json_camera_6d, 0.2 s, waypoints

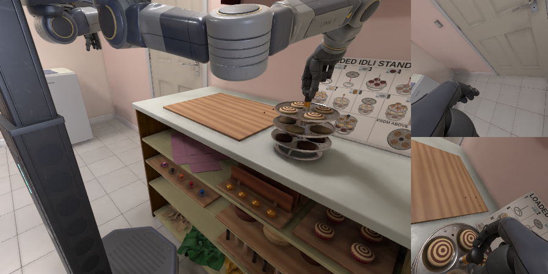R 306 -132 618, 0 90 44, 17 -43 89, 25, tips 15 27 125, 24 67 125, 7 67 125, -10 40 66, -21 39 60. L -577 -461 1096, 1 90 44, -1 44 -90, 96, tips 15 12 123, 21 -106 124, 4 -106 125, -13 -107 122, -28 -104 102. Base. Camera 1230, -1 -90 -44
{"right": {"position": [0.306, -0.132, 0.618], "rotation": [-0.985, -0.071, 0.155, 0.170, -0.432, 0.886], "gripper": 0.025, "thumb": [0.015, 0.027, 0.125], "index": [0.024, 0.067, 0.125], "middle": [0.007, 0.067, 0.125], "ring": [-0.010, 0.040, 0.066], "little": [-0.021, 0.039, 0.060]}, "left": {"position": [-0.577, -0.461, 1.096], "rotation": [1.000, -0.002, -0.010, -0.009, 0.441, -0.897], "gripper": 0.096, "thumb": [0.015, 0.012, 0.123], "index": [0.021, -0.106, 0.124], "middle": [0.004, -0.106, 0.125], "ring": [-0.013, -0.107, 0.122], "little": [-0.028, -0.104, 0.102]}, "base": [0.000, 0.000, 0.000]}

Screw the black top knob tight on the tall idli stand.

{"right": {"position": [0.306, -0.133, 0.619], "rotation": [-0.985, -0.072, 0.155, 0.171, -0.432, 0.885], "gripper": 0.007, "thumb": [0.017, 0.053, 0.115], "index": [0.022, 0.057, 0.122], "middle": [0.006, 0.056, 0.121], "ring": [-0.010, 0.040, 0.063], "little": [-0.021, 0.039, 0.058]}, "left": {"position": [-0.577, -0.461, 1.097], "rotation": [1.000, -0.003, -0.011, -0.009, 0.440, -0.898], "gripper": 0.096, "thumb": [0.015, 0.012, 0.123], "index": [0.021, -0.106, 0.124], "middle": [0.004, -0.106, 0.125], "ring": [-0.013, -0.107, 0.122], "little": [-0.028, -0.104, 0.102]}, "base": [0.000, 0.000, 0.000]}
